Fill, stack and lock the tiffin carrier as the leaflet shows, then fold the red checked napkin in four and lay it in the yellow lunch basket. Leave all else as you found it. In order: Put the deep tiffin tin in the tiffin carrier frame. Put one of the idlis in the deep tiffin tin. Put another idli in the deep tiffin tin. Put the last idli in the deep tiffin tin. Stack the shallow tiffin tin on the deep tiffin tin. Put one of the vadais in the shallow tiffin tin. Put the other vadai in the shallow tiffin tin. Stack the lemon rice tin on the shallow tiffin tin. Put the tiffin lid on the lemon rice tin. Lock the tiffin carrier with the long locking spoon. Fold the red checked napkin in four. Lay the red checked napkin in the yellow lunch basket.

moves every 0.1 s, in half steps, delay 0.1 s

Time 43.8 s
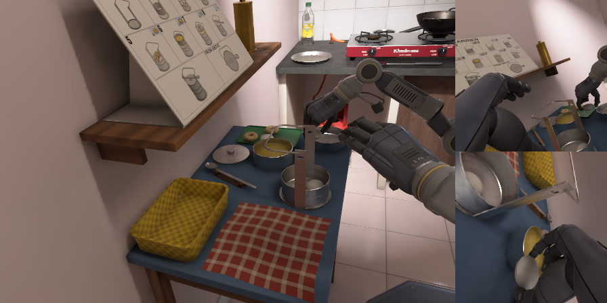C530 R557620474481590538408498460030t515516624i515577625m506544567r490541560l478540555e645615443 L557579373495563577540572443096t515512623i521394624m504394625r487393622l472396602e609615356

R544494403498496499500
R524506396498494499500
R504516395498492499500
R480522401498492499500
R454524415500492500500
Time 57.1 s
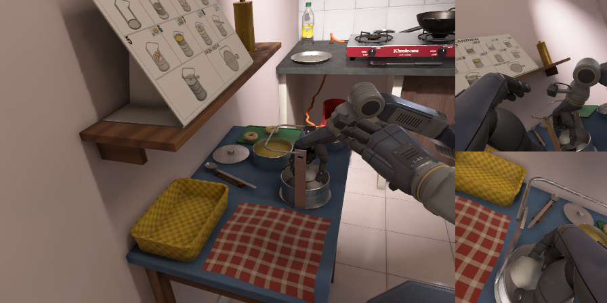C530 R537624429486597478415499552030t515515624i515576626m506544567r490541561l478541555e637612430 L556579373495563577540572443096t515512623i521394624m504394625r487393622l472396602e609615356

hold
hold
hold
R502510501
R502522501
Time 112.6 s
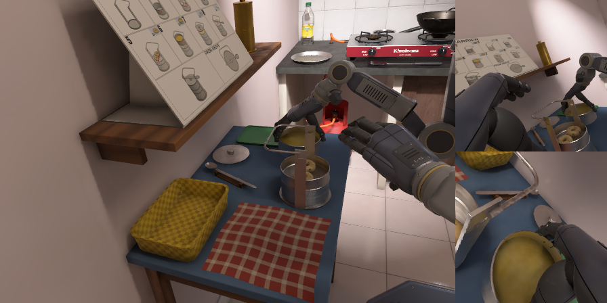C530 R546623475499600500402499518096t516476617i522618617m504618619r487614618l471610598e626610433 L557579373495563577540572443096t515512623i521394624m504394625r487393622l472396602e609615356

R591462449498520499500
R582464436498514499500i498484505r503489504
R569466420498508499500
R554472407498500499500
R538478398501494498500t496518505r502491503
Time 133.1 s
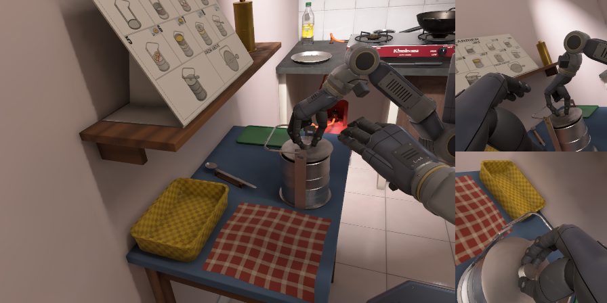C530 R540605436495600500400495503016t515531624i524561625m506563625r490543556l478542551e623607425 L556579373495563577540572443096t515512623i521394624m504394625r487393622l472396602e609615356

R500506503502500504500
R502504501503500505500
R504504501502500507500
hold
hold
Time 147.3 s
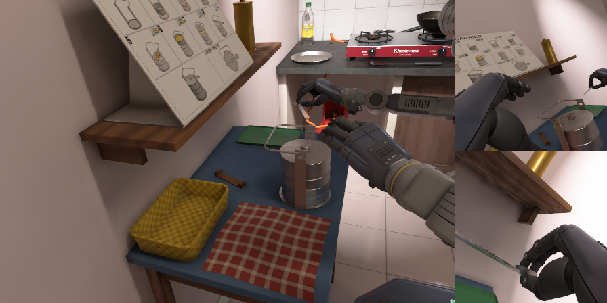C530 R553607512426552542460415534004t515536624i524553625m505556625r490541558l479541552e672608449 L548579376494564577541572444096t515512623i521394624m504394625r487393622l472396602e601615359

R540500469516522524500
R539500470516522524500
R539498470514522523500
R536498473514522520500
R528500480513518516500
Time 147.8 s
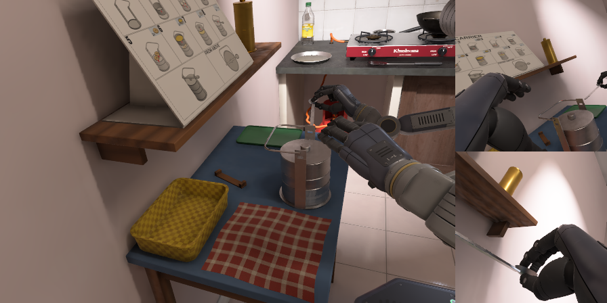C530 R564605504428527564488404527004t515536624i524553625m505556625r490541558l479541552e679604446 L548579376494564577540572444096t515512623i521394624m504394625r487393622l472396602e601615359

R519502487508512512500
R510502495
R503500500502502501500
hold
hold
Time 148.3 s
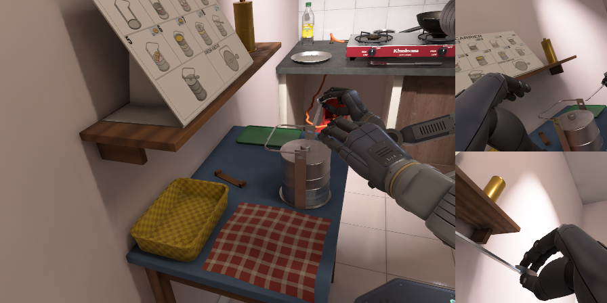C530 R568604501432516572499402521004t515536624i524553625m505556625r490541558l479541552e678604446 L548579376494564577540572444096t515512623i521394624m504394625r487393622l472396602e601615359

hold
hold
R500500500
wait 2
R501500498
R498500490500502500500
R494498479500504500500
R493498475
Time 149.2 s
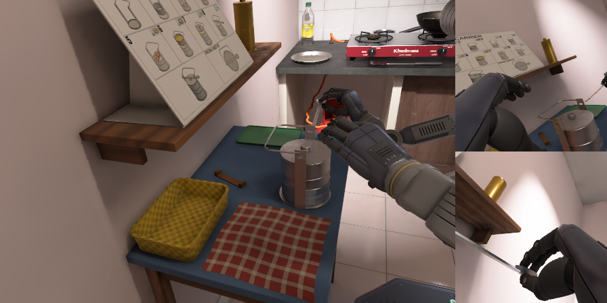C530 R568604500433516572499402521004t515536624i524553625m505556625r490541558l479541552e677604446 L548579376494563577541572444096t515512623i521394624m504394625r487393622l472396602e601615359

R494498476500502500500
R494500479
R493500478
R489498472
R488498465
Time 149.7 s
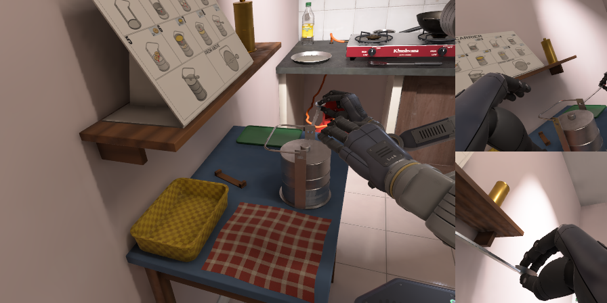C530 R565604493434516573499402521004t515536624i524553625m505556625r490541558l479541552e676605446 L548579376494563577541572444096t515512623i521394624m504394625r487393622l472396602e601615359

R484500454
R479500445e478512513
R477498441e473514516
R476498439
R477500441
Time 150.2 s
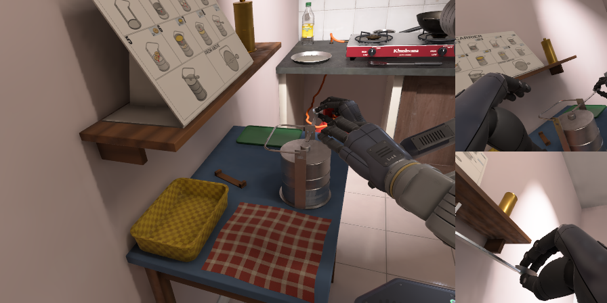C530 R560604479434516573499402521004t515536624i524553625m505556625r490541558l479541552e671608448 L548579376494564577540572444096t515512623i521394624m504394625r487393622l472396602e601615359

R477500443
R483500456
R489498470
R497500485
hold
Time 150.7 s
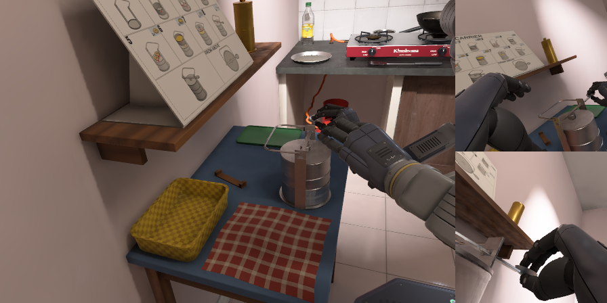C530 R555604467434516573499402521004t515536624i524553625m505556625r490541558l479541552e662612451 L548579376494563577541572444096t515512623i521394624m504394625r487393622l472396602e601615359

hold
R502498501
R500498500
R498498493
R496498486
R496498483
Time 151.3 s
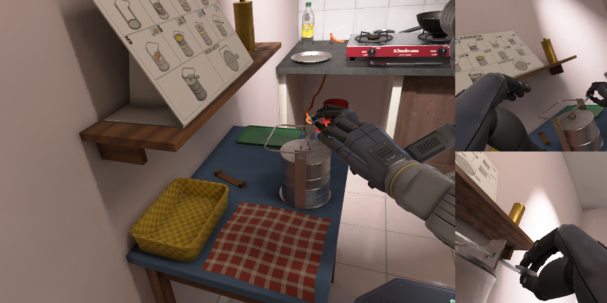C530 R554604466434516573499402521004t515536624i524553625m505556625r490541558l479541552e661612451 L548579376494563577541572444096t515512623i521394624m504394625r487393622l472396602e601615359

R496498483499500502500
R494498482
R495498485
R494500482
R494500482
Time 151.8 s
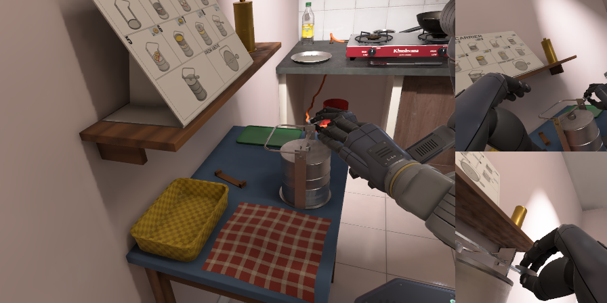C530 R552604461434516573500402521004t515536624i524553625m505556625r490541558l479541552e657613452 L548579376494563577541572444096t515512623i521394624m504394625r487393622l472396602e601615359

R494500482
R496498483
hold
R500498497
hold
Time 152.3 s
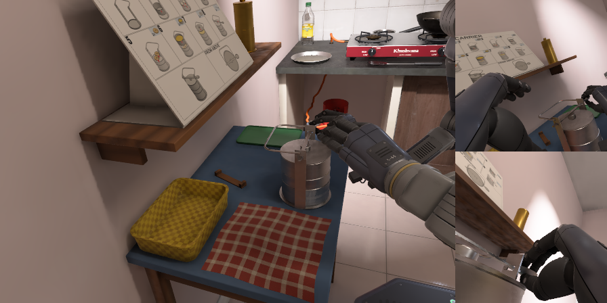C530 R551604458434516573500402521004t515536624i524553625m505556625r490541558l479541552e653614454 L548579376494563577541572444096t515512623i521394624m504394625r487393622l472396602e601615359

hold
Rt502515495i498492497m500493497
Rt501505499i499497499m500498499
Rt500499500i500501500m500501500
Rt500498500i500502500m500502500
Rt500497500i500504500m500503500
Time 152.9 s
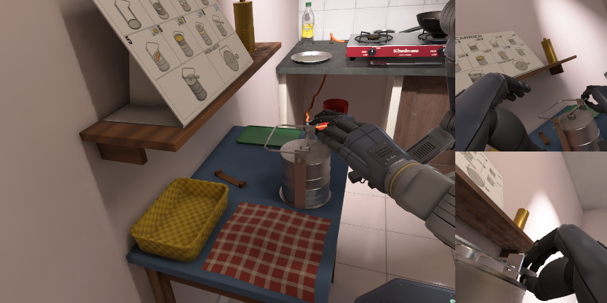C530 R551604458434516573500402521007t514534625i524554625m505557625r490541558l479541552e652614454 L548579376494563577541572444096t515512623i521394624m504394625r487393622l472396602e601615359

Rt500497500i500504500m500504500
Rt501493499i500510500m500508500r500500502l500499502
hold
Rt501497500m501504500r499501504l500499505
Ri500503500r500500504
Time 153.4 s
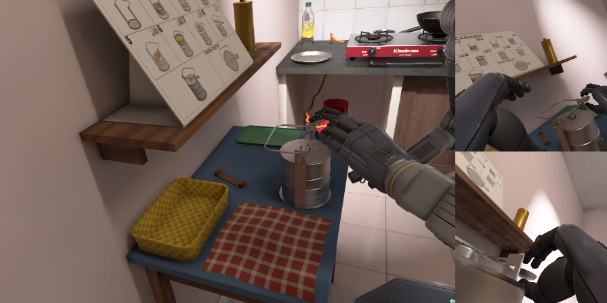C530 R551604458434516573500402521023t515527624i524565625m505566625r490541560l478540554e652614454 L548579376494563577541572444096t515512623i521394624m504394625r487393622l472396602e601615359

R504500498r500500503l500499504
R511500496r500500502l500500502
R519500493r500500502
R528498489l501500501
R536498486
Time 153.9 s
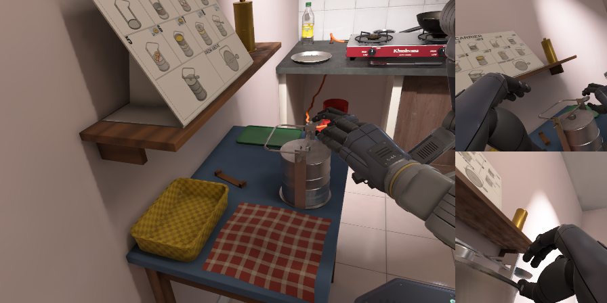C530 R553604456434516573500402521024t515527625i524566625m506566625r490541565l478539559e654614453 L548579376494563577541572444096t515512623i521394624m504394625r487393622l472396602e601615359

R555500479
R572500472500500500500
R576500470
R570498474
R553498482
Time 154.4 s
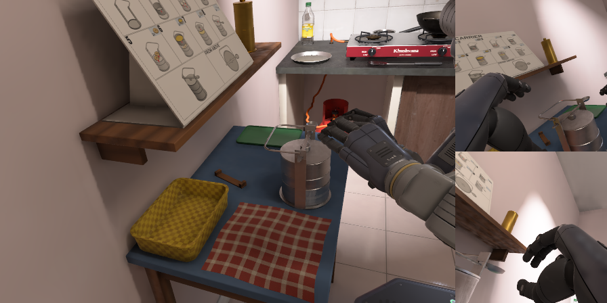C530 R570604450434517573499402522024t515527625i524566625m506566625r490541566l479539560e665611453 L548579376494563577541572444096t515512623i521394624m504394625r487393622l472396602e601615359

R532500488
R515500495e502500507
hold
hold
hold
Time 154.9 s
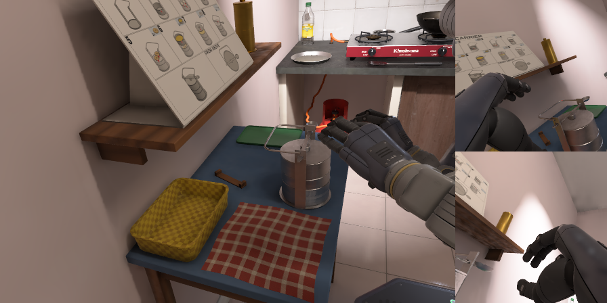C530 R576604447434516573500402521024t515527625i524566625m506566625r490541566l479539560e669609454 L548579376494563577541572444096t515512623i521394624m504394625r487393622l472396602e601616359

R500498500
R501490498e500490500 L502488501e500490500
R501476498e500474500 L502474501e500474500
R502468501e500464500 L503468500e502466501
R502472501e500470500 L503472500e503470500
R503484500e500484500 Le501484498
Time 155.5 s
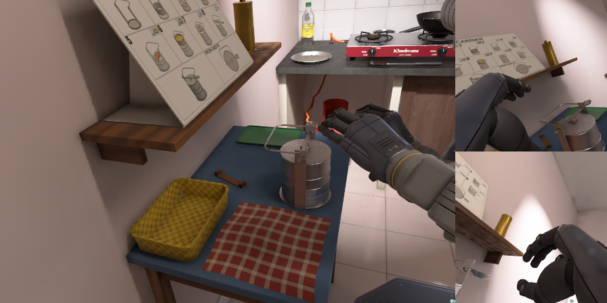C530 R576599447434516573500402521024t515527625i524566625m506566625r490541566l479539560e669605454 L548574376494563577540572444096t515512623i521394624m504394625r487393622l472396602e601611359

L500496500
R500500500
hold
hold
hold
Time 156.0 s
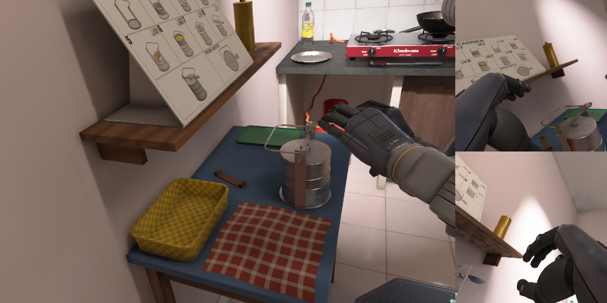C530 R576598447434516573500402521024t515527625i524566625m506566625r490541566l479539560e669603454 L548572376494563577541572444096t515512623i521394624m504394625r487393622l472396602e601609359

B501506500
B502518500
B503532500
B505544501
B506553501
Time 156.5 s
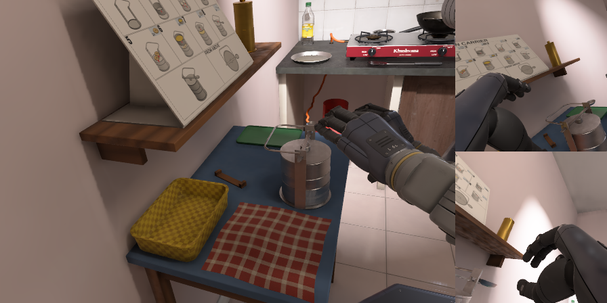C530 R572598440434516573500402522024t515527625i524566625m506566625r490541566l479539560e666603448 L544572368494564577540572443096t515512623i521394624m504394625r487393622l472396602e597609353

B506557501
B506558500
B506555501
B506549501
B505540501
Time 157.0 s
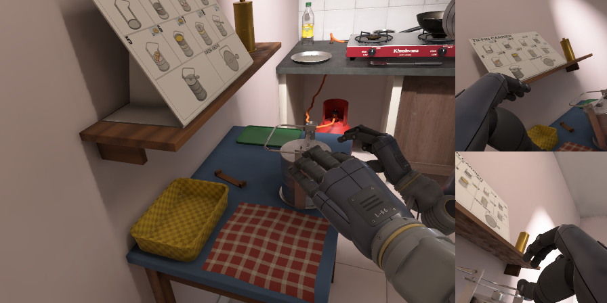C530 R556597411433516573499402521024t515527625i524566625m506566625r490541566l479539560e651603421 L529572339494563577541572444096t515512623i521394624m504394625r487393622l472396602e583609326

B503529500
B501516500
hold
hold
hold
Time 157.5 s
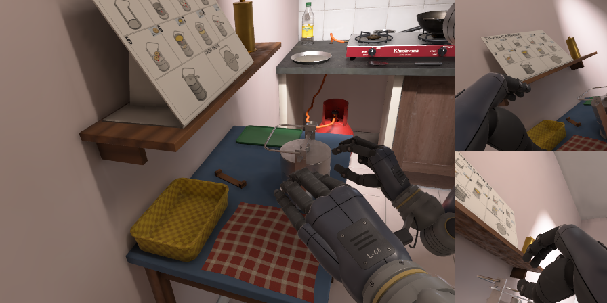C530 R551597402433516573500402521024t515527625i524566625m506566625r490541566l479539560e645602409 L524572330494563577541572444096t515512623i521394624m504394625r487393622l472396602e577609314

hold
hold
hold
hold
hold
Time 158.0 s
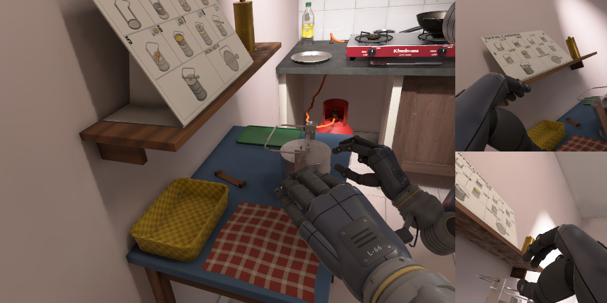C530 R551597402433516573499402521024t515527625i524566625m506566625r490541566l479539560e644603409 L524572330494563577541572444096t515512623i521394624m504394625r487393622l472396602e577609314

hold
hold
Li501500500r500508501l500501501
Li502500500m501500500r500538496l502520507
Li502500500m502500500r502563471l505552498
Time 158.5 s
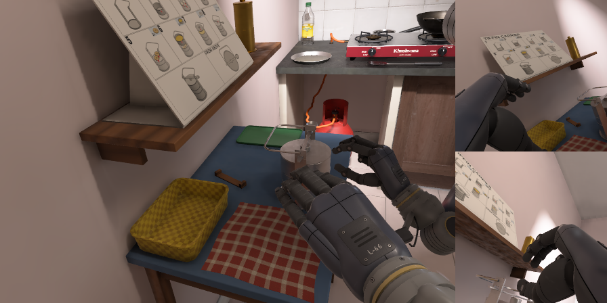C530 R551597402433516573500402521024t515527625i524566625m506566625r490541566l479539560e644603409 L524572330494563577541572444096t515512623i522395624m504394625r487399622l472397603e577609314

Lr502552451l507562471
Lr502525452l505540452
Lr501504474l502512464
Ll500499483
hold
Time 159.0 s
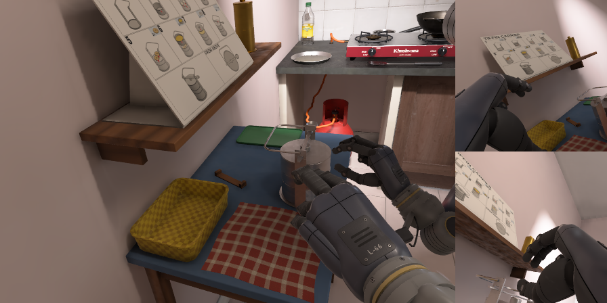C530 R551597402433516573500402521024t515527625i524566625m506566625r490541566l479539560e644603409 L524572330494563577541572444096t515512623i523394624m506394625r490460568l479462564e577609314

R498502499501498498500t500492500i500508500m500509500 L502500501t500492501i500511501m500508500r500500498l500500497
R494506498502492494500t500484500i500517500m500517500 L499504504499502502500t500488501i500515501m500512500
R489512498505484488500t500482500i500518500m500518500 L495508512496504502500t500488501i501513500m500512500r500500499
R480518499507478482500m500512500 L493512520493504502500t500488500i501504500m500512500
R474520496507472480500 L489520528490506502500t500494500i500505500m500505500
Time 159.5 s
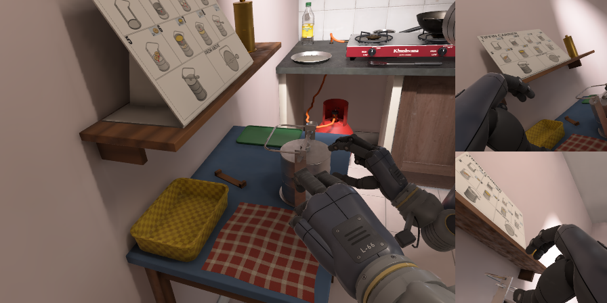C530 R548600401429519568491402518058t515511625i524584625m506583625r490541566l479539560e647601410 L523574332495565576539571442077t515500624i524410625m506406625r490460566l478461560e577609314

R474520496508470478500 L487526534489508504500t500495500m500505500
R474522496508470478500 L483530541486510504500t500495500
R473522495508472478500 L480532544485510505500t501485499i500507500m500508499r500499498l501499498
R473522495508472478500 L479534545485512505500t500496500i500502500m500502500r500499500l501500500
R473522495508470478500 L479536545485512505500t500504500i500498500m500499500r500500501
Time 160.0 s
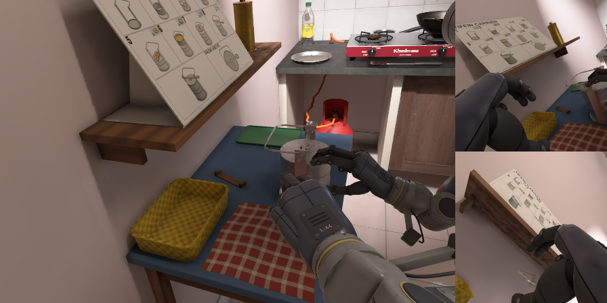C530 R540606399418530549468405505064t515507625i524586625m506586625r490541566l479539560e655597414 L518582342499574568531564430054t516486624i524417625m506416625r490459565l479461559e578609313

R473522495508470478500 L478536547485510505500l500500501
R473520495508472478500 L478534547483510504500i500498500
R476520495508472478500 L479534545483512504500
R478518492507472477500 L479536545485512505500
R484516491507472474500 L481536547485510505500
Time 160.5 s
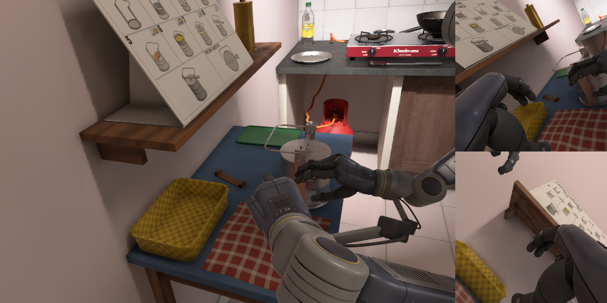C530 R532613398416545529450415486064t515507625i524586625m506586625r490541566l479539560e658594418 L512593355503583555520554418064t515493624i524414625m506414625r490460566l479461560e573609312

R489516491505474473500 L481534547485510505500
R494516489505476473500 L481534547485512505500
R498514487505476473500 L479534545485512505500
R499512486505476470500 L479536545485512505500
R500512484505476470500 L482536545485510505500
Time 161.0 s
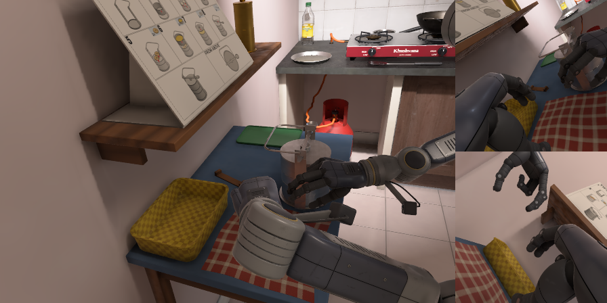C530 R530618394425565513434431469064t515507625i524586625m506586625r490541566l479539560e660593416 L506603367505591542508541409064t515493624i524414625m506414625r490460566l479461560e566609312

R502510483504476471500 L482534545485510505500
R502512483504476471500e469516428 L479534545485512505500
R500512484503476469500e457524455 L478536547485512505500
R500514487503476469500 L481536547485512505500
R500514487505478470500 L482536548485512505500
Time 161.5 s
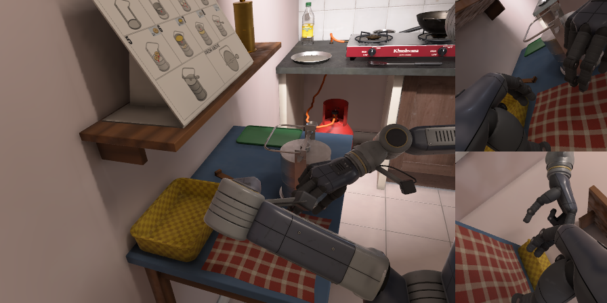C530 R530622390445584502427453451064t515507625i524586625m506586625r490541566l479539560e654596397 L500614380505596527496527404064t515493624i524414625m506414625r490460566l479461560e556607316

R502514486505478470500 L481534547485510505500
R500514484505478470500 L481534547485510505500
R500514484502478470500 L481536547485512505500
R499514486502476470500 L482534545485512505500
R499514486505476470500 L485532542486510507500
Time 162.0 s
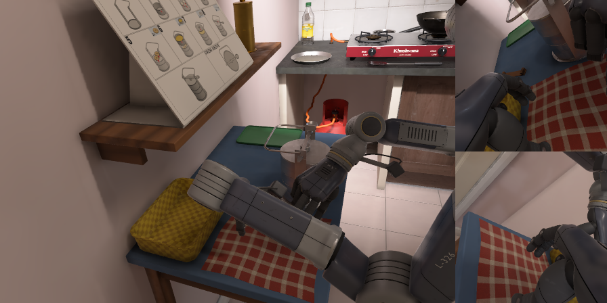C530 R531627386471596496429476434064t515507625i524586625m506586625r490541566l479539560e637605401 L494624392503599511484512402064t515493624i524414625m506414625r490460566l479461560e546603321

R500514484505478470500 L486528535488508505500
R500516484505478470500 L489522528492508503500
R499512486504480474500 L493514520495506503500
R499508489503486481500 L495508512496502502500
R502504491501492490500 L498504506
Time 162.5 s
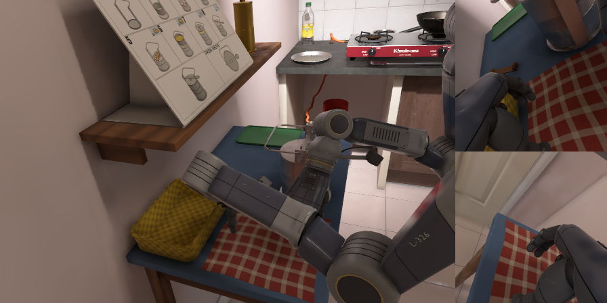C530 R531631383497600497440496420064t515507625i524586625m506586625r490541566l479539560e617609408 L491631400501600502476502403064t515493624i524414625m506414625r490460566l479461560e538598327

hold
R501500498500498500500
L503498500
hold
R503504500 L500504500500502500500
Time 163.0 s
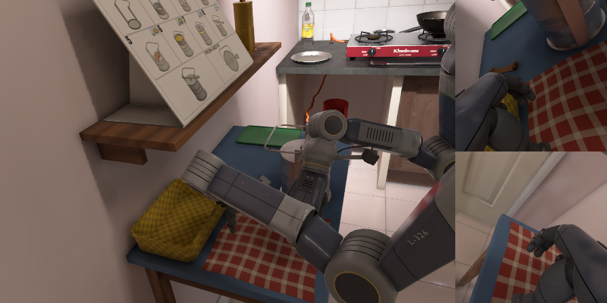C530 R531631382500600498442498419064t515507625i524586625m506586625r490541566l479539560e614609409 L490631401500600501477501403064t515493624i524414625m506414625r490460566l479461560e538597328

R503514500 L501514498
R502526501 L503526500
R502536501 L502534501
R502538501501500498500 L500536500
R503532500 L500532500
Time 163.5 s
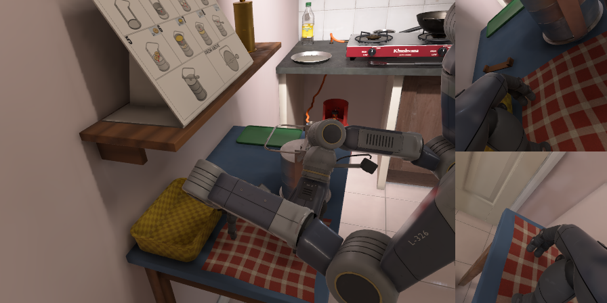C530 R531638382501600498442498419064t515507625i524586625m506586625r490541566l479539560e616609409 L490638401501600501476501403064t515493624i524414625m506414625r490460566l479461560e538598328

R501526498 L501526498
R501522498 L501520498
R501514498 L501514498
hold
hold
